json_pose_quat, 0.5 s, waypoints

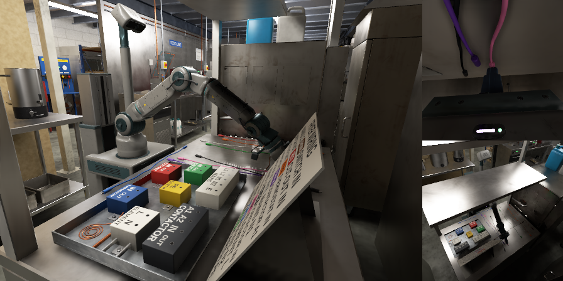R 852 -34 27, 71 3 -70, -5 100 -1, 0. Base. Camera 865 -839 356, -39 88 -28, 91 41 1
{"arm": {"position": [0.852, -0.034, 0.027], "rotation": [0.386, -0.026, 0.922, 0.008], "gripper": 0.000}, "base": [0.000, 0.000, 0.000]}

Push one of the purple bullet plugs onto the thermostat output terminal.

{"arm": {"position": [0.852, -0.034, 0.026], "rotation": [0.385, -0.026, 0.922, 0.008], "gripper": 0.024}}
